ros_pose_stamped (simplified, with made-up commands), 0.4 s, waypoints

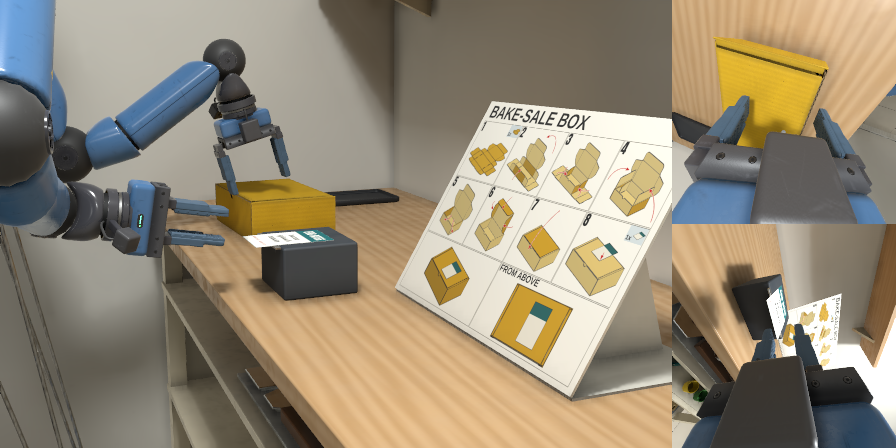R 305 -230 963, 97 -17 -18, 18 -3 98, 30. L 530 108 968, 26 -4 -97, -96 11 -26, 94. Base. Camera -134 -1301 1196, 50 84 -20, 86 -51 -1
right_pose: {position: {x: 0.3047, y: -0.2298, z: 0.9630}, orientation: {x: 0.588, y: 0.493, z: 0.414, w: 0.489}}
right_gripper: {position: 0.0300}
left_pose: {position: {x: 0.5305, y: 0.1078, z: 0.9678}, orientation: {x: -0.660, y: 0.740, z: -0.100, w: 0.084}}
left_gripper: {position: 0.0940}
base: {forward: 0.0000, left: 0.0000, turn_left: 0.000}

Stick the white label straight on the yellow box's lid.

right_pose: {position: {x: 0.3084, y: -0.2299, z: 0.9591}, orientation: {x: 0.589, y: 0.492, z: 0.413, w: 0.489}}
left_pose: {position: {x: 0.5301, y: 0.1079, z: 0.9681}, orientation: {x: -0.659, y: 0.740, z: -0.100, w: 0.084}}
base: {forward: -0.0002, left: 0.0000, turn_left: 0.000}
